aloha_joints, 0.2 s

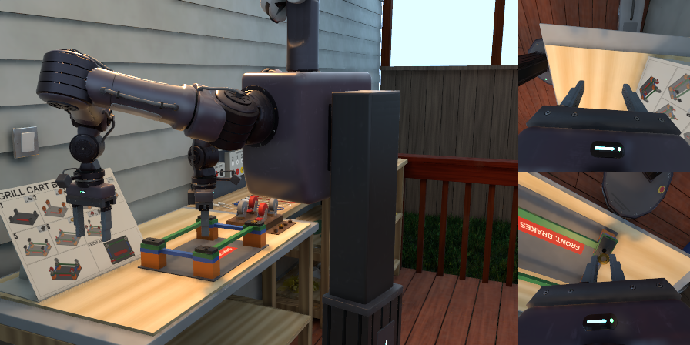R joints 101 14 -112 108 -69 4 140, 385 -11 142, 0 0 -100, -69 73 0, 21. L joints 122 59 -130 111 -73 11 61, 444 303 195, 0 0 -100, 97 22 0, 70. Torso joints 800. Base. Camera -647 1011 564, 63 -76 -18, -77 -63 0
[2.121, 1.022, -2.265, 1.934, -1.272, 0.185, 1.068, 0.64, 1.766, 0.241, -1.953, 1.891, -1.198, 0.075, 2.442, 0.19, 0.800, 0.000, 0.000, 0.000]

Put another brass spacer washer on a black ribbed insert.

[2.121, 1.022, -2.265, 1.934, -1.272, 0.185, 1.068, 0.64, 1.759, 0.237, -1.957, 1.886, -1.194, 0.068, 2.441, 0.15, 0.799, 0.000, 0.000, 0.000]
